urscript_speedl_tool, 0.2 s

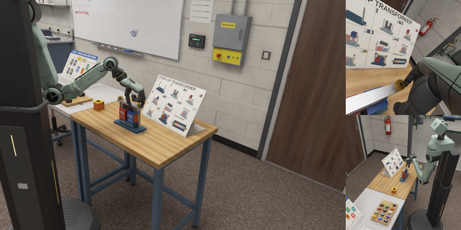R -179 513 1285, 1 100 0, 100 -1 0, 27, tips 19 27 149, 19 94 151, 8 53 89, -14 48 79. Base. Camera 1569, 3 40 92, 100 -7 0

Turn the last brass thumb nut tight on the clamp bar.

speedl(in_tool([-0.001, -0.052, -0.002, 0.00, 0.00, 0.00]), a=5)
rq_move(209)
set_thumb([0.000, 0.000, 0.000])
set_index([0.001, -0.017, -0.005])
set_middle([0.000, 0.000, 0.000])
set_ring([0.000, 0.000, 0.000])
set_base([0.000, 0.000, 0.00])
